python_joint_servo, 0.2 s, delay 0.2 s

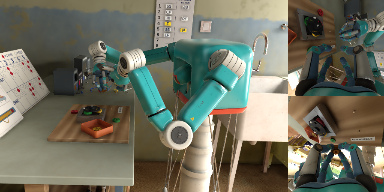R joints 69 29 -42 79 94 -87 -138, 498 -27 130, -17 56 -81, -97 -26 2, 18, tips 0 -15 123, 16 0 123, 0 16 123, -16 0 123. L joints 38 24 -1 121 -106 95 11, 448 123 196, 26 -79 -55, 59 -32 74, 35, tips 0 24 123, 24 0 123, 0 -24 123, -24 0 123. Torso joints 379. Base. Camera 457 1114 431, -13 -95 -28, -99 12 5
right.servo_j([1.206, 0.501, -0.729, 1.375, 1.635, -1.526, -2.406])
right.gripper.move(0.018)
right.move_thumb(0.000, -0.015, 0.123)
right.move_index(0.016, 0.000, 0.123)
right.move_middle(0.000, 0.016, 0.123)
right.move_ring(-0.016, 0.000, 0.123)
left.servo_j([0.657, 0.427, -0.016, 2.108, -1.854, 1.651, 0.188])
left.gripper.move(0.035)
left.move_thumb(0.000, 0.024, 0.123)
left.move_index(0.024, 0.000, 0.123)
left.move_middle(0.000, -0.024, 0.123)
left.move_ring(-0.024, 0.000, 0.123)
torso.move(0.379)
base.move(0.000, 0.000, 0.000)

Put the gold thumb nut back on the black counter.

right.servo_j([1.116, 0.524, -0.570, 1.404, 1.770, -1.448, -2.337])
right.gripper.move(0.003)
right.move_thumb(0.000, -0.004, 0.117)
right.move_index(0.000, 0.000, 0.114)
right.move_middle(0.000, -0.001, 0.114)
right.move_ring(0.001, 0.000, 0.114)
left.servo_j([0.725, 0.326, -0.008, 1.872, -1.772, 1.575, 0.172])
left.gripper.move(0.034)
left.move_index(0.024, 0.000, 0.124)
left.move_middle(0.000, -0.024, 0.124)
left.move_ring(-0.024, 0.000, 0.124)
